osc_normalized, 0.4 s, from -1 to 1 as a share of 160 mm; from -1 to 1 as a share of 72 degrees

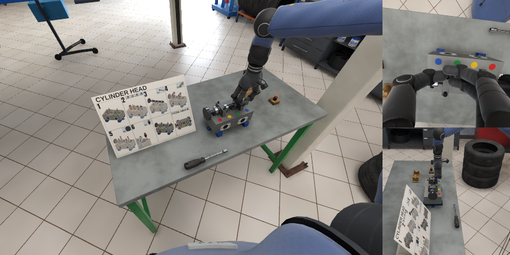R 713 -416 977, 0 0 -100, -26 96 0, 0, tips 0 -9 158, 15 2 157, -15 15 161. Base. Head -12 49. Camera 132 -24 1541, 64 -13 -76, -21 -98 0

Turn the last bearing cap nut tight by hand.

[-0.010, 0.038, -0.002, -0.005, 0.000, -0.567, 1.00, 0.000, 0.000, 0.000, 0.000, 0.000, 0.000, 0.000, 0.000, 0.000, 0.000, 0.000, 0.000, 0.000, 0.000]
